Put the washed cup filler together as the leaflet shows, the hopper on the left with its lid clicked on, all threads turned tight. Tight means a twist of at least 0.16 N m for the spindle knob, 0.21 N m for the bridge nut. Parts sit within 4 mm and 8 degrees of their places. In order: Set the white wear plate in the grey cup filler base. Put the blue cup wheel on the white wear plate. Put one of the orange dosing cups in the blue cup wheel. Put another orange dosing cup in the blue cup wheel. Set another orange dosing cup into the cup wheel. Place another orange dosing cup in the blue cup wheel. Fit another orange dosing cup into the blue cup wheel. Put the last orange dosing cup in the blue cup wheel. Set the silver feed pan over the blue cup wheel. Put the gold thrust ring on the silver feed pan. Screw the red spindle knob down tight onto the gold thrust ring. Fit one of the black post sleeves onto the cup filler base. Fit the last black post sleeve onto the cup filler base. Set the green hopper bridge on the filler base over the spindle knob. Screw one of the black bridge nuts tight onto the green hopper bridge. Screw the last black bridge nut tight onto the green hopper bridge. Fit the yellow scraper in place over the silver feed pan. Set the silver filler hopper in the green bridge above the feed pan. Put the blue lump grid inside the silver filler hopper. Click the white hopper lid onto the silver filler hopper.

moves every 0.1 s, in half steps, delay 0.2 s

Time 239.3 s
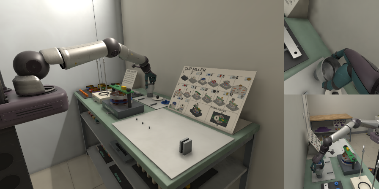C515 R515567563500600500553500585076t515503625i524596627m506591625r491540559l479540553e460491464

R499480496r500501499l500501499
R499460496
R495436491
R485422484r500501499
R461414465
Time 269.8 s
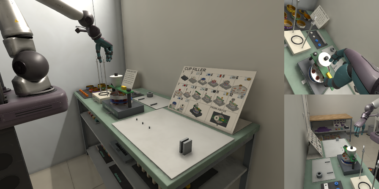C515 R446508493501600500551500586050t515514624i524579625m506579625r490541566l478539560e376420412

done
